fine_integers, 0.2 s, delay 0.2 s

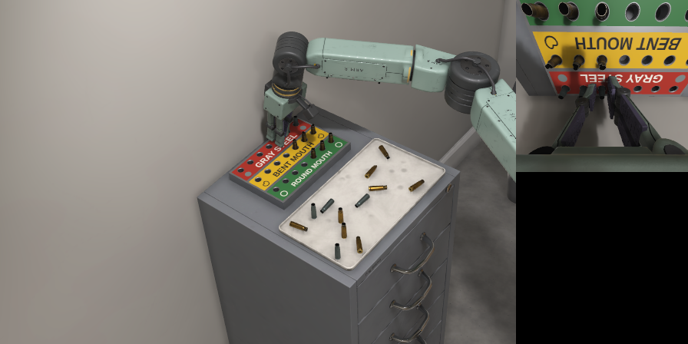R 909 -32 827, 23 0 -97, 0 100 0, 19. Base. Camera -59 950 1998, 54 -50 -68, -74 -66 -10
90904,-3248,82653,-20,29141,2,1876,0,0,0

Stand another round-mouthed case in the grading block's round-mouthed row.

87815,-1909,85560,-17,29410,34,1873,-9,4,1
